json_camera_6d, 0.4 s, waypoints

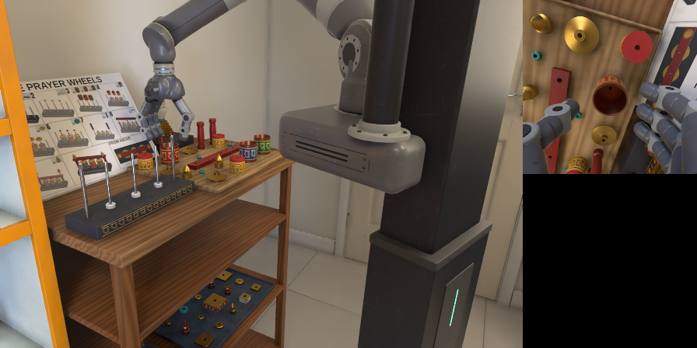R -283 -126 1204, -1 94 34, -95 -12 28, 75, tips 0 -52 176, 30 46 178, 0 46 178, -30 46 178. Base. Camera 396, 2 -94 -34
{"arm": {"position": [-0.283, -0.126, 1.204], "rotation": [-0.306, 0.319, -0.897, -0.952, -0.116, 0.284], "gripper": 0.075, "thumb": [0.000, -0.052, 0.176], "index": [0.030, 0.046, 0.178], "middle": [0.000, 0.046, 0.178], "ring": [-0.030, 0.046, 0.178]}, "base": [0.000, 0.000, 0.000]}

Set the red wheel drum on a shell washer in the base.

{"arm": {"position": [-0.284, -0.124, 1.204], "rotation": [-0.306, 0.319, -0.897, -0.952, -0.115, 0.284], "gripper": 0.071, "thumb": [0.000, -0.050, 0.176], "index": [0.030, 0.045, 0.178], "middle": [0.000, 0.044, 0.178], "ring": [-0.030, 0.045, 0.178]}, "base": [0.000, 0.000, 0.000]}
